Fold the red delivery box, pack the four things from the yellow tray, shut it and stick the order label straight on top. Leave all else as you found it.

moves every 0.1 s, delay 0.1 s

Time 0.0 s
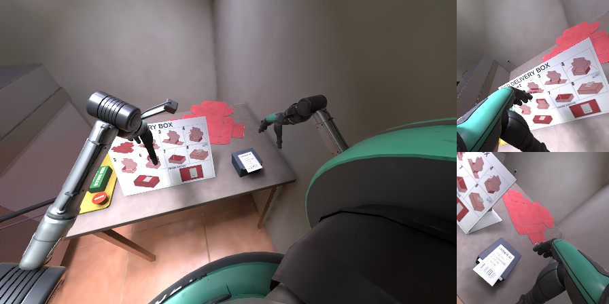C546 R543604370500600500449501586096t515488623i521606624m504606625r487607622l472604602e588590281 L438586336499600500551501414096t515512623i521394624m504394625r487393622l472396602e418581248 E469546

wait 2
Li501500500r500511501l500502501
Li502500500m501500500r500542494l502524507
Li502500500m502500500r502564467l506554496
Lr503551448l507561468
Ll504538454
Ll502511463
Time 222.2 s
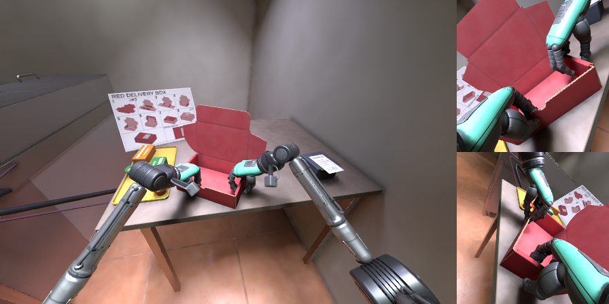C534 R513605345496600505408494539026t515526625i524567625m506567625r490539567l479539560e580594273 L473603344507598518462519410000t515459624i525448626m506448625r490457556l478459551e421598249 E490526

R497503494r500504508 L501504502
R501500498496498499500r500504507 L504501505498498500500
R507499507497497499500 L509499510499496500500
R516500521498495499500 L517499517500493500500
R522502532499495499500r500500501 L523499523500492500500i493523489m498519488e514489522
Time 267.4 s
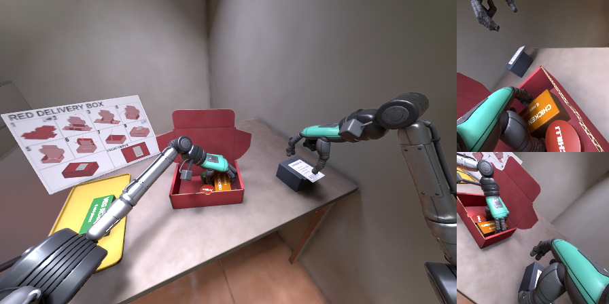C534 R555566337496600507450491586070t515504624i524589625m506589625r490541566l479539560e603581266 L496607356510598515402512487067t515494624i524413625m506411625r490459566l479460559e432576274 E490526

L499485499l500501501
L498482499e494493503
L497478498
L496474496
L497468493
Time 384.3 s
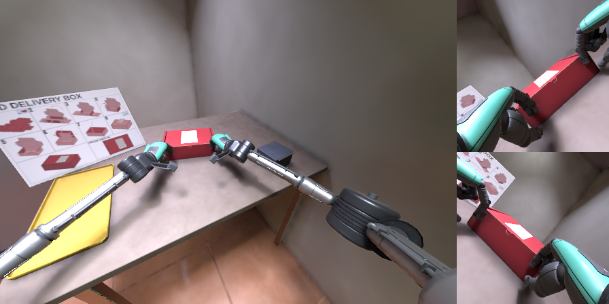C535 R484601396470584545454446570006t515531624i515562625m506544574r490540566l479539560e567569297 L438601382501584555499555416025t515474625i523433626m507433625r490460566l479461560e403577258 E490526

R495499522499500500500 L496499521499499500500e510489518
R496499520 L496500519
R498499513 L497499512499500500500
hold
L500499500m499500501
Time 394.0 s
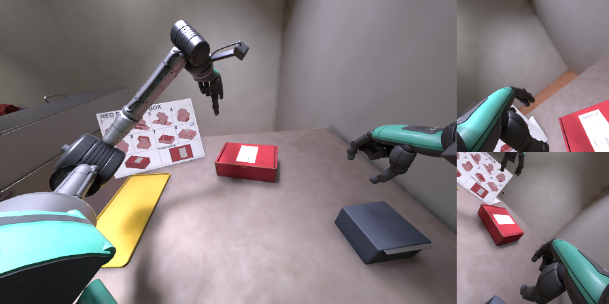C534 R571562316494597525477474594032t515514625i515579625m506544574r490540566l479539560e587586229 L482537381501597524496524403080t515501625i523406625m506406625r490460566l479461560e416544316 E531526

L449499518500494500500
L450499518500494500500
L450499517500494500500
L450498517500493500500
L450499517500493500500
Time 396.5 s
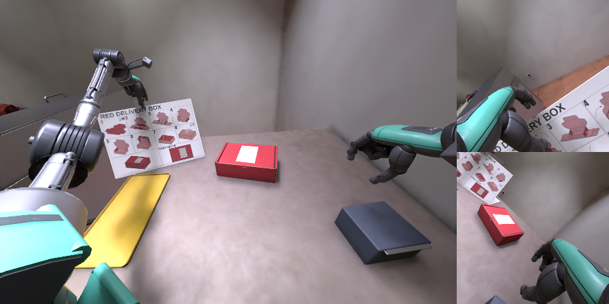C534 R571562316494597525477474594032t515514625i515579625m506544574r490540566l479539560e587586229 L400542424495599516530517406059t515491625i523418625m506417626r490460566l479461560e417534316 E531526

L499514501496500499500t500497500i500503500m500504500
L499514500496500499500t500497500
L500514499496500499500i500502500r500500499
L501514499497500499500t501490499i500506500m500506499r500500497l500500498
L500510500t500499499i500501500m500501499r500500499l500501500
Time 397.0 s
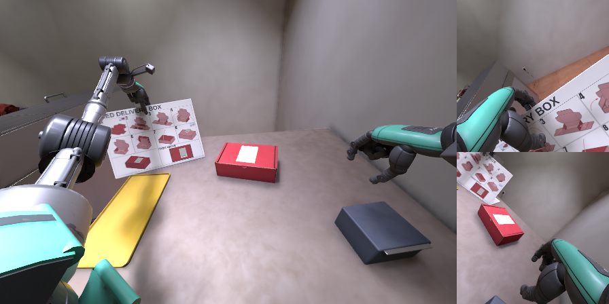C534 R571562316494597525477474594032t515514625i515579625m506544574r490540566l479539560e587586229 L400550423497600509530510405047t515485625i523423625m506422625r490460565l479461559e419534317 E531526

Lt500501500i500498500m500499500r500500501l500500501
Ll500500501
L500499499499500500500r500500501
hold
L501499500500500500500
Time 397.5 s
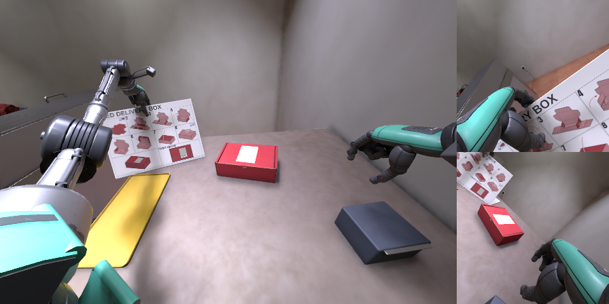C534 R571562316494597525477474594032t515514625i515579625m506544574r490540566l479539560e588586229 L400551423497600508530508405050t515486625i523421625m506421625r490460566l478461560e420534318 E531526

hold
hold
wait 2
L500499499
hold
hold
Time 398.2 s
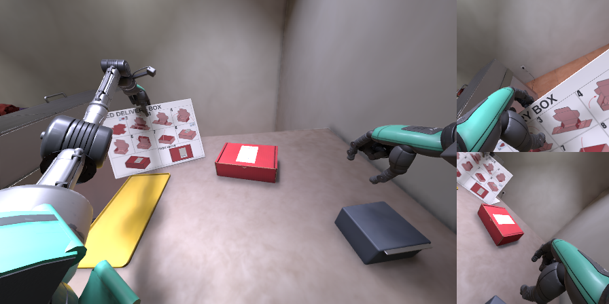C534 R571562316494597525477474594032t515514625i515579625m506544574r490540566l479539560e588586229 L400551423497600508530509405050t515486625i523421625m506421625r490460566l478461560e419534317 E531526

hold
Lt500494500i500505500m500505500
hold
Lm500505500
Lt500495500i500504500m500505500
Lt500496500i500504500m500505500
Lt500496500i500504500m500505500
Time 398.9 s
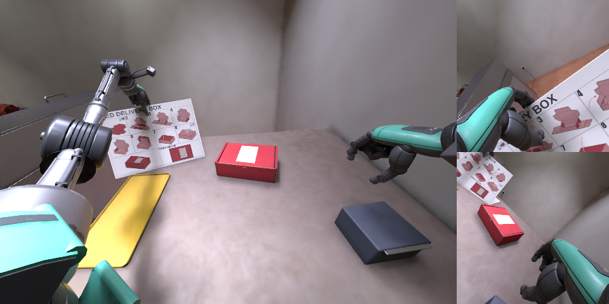C534 R571562316494597525477474594032t515514625i515579625m506544574r490540566l479539560e588586229 L400551423497600508530509405038t515480625i523426625m506427625r490460566l478461560e419534317 E531526

Lt500495500i500504500m500505500
Lt500495500i500504500m500505500
Lt500495500i500504500m500505500
Lt500495500i500499500m500505500
Lt500495500m500505500
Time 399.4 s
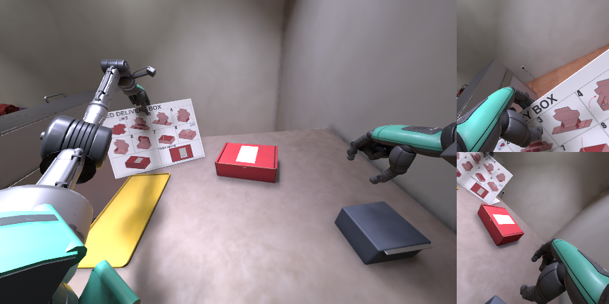C534 R571562316494597525477474594032t515514625i515579625m506544574r490540566l479539560e588586229 L400551423497600508530509405024t515473625i523432625m506435625r490460566l478461560e419534317 E531526

L500499499t500495500m500501500
Lt500495499
Lt500495500
Lt500496500m500500499
Lt500497500
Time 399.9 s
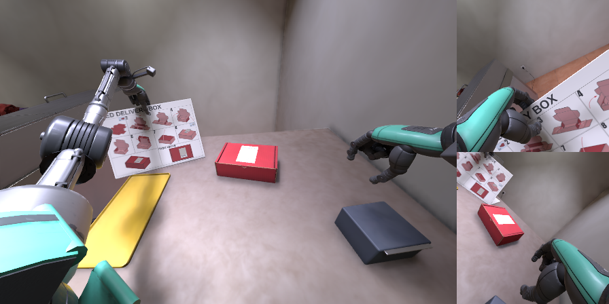C534 R571562316494597525477474594032t515514625i515579625m506544574r490540566l479539560e588586229 L400551423497600508530509405016t515464624i523430625m506436626r490460566l478461560e419534317 E531526

Lt500496500
Lt500496500
Lt500496500
hold
Lt500492497i500504499m500505498r500500499l501500499
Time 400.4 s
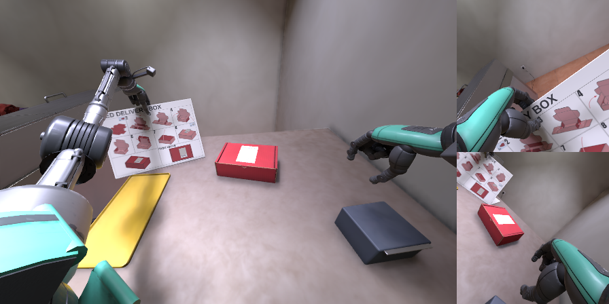C534 R571562316494597525477474594032t515514625i515579625m506544574r490540566l479539560e588586229 L400551423497600508530509405012t516460625i523430625m506435626r490460566l478461560e419534317 E531526

Lt502479490i499511497m499512495r500500497l501500497
Lt504468481i498518495m499518492
Lt505469480i498517494m499519490r500500497l501500497
Lm499520490r500500497l501500497
Lt505472482r500500497
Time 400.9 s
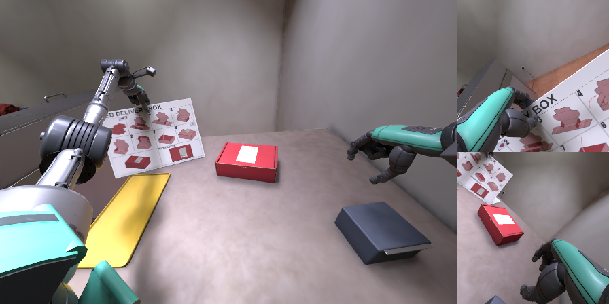C534 R571562316494597525477474594032t515514625i515579625m506544574r490540566l479539560e588586229 L400551423497600508530509405000t516450621i523437623m507438624r490460563l479461556e419534317 E531526

Lr500500497l500500498
Lr500500497l500500498
hold
Lm501520489r500499498l500499498
hold
hold
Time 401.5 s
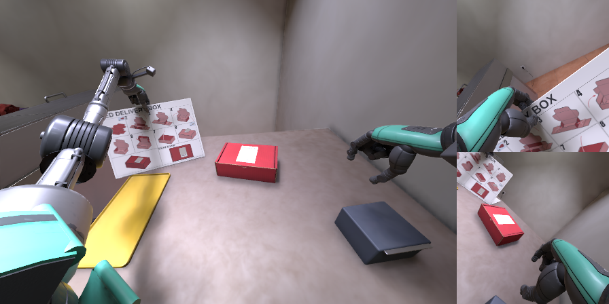C534 R571562316494597525477474594032t515514625i515579625m506544574r490540566l479539560e588586229 L400551423497600508530508405000t515450621i522437623m501439624r490460558l479460552e419534317 E531526

Lr499499499l500499499
hold
Lt505473483i499515495m505520489r500499499l500499499
hold
hold
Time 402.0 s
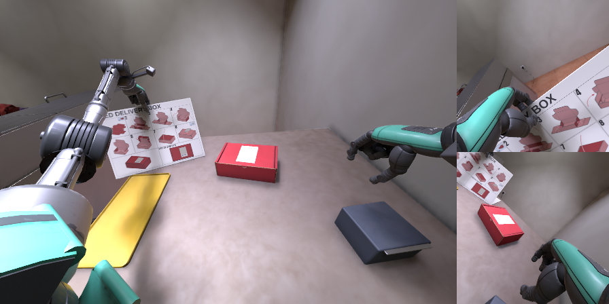C534 R571562316494597525477474594032t515514625i515579625m506544574r490540566l479539560e588586229 L400551423498600508530508405000t516450621i523437623m506439625r490459557l478459551e419534318 E531526

Lm497519490r499499499
hold
L501497496500500500500
L503491488499500500500
L505486480499500499500
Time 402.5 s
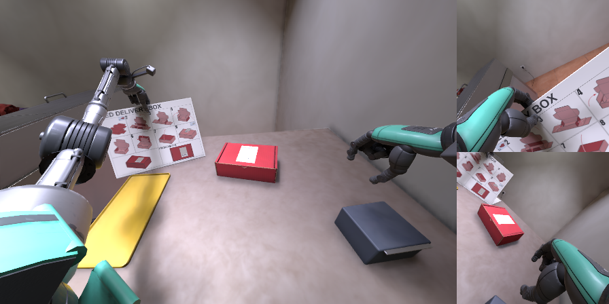C534 R571562316494597525477474594032t515514625i515579625m506544574r490540566l479539560e587586229 L401549421497600507530507405000t517450621i524437624m511439625r489458556l478459551e417535317 E531526

L507483475499500499500t503474484m494520489r500499500
L508482471
L509483469499500500500
L509483471
L506479479
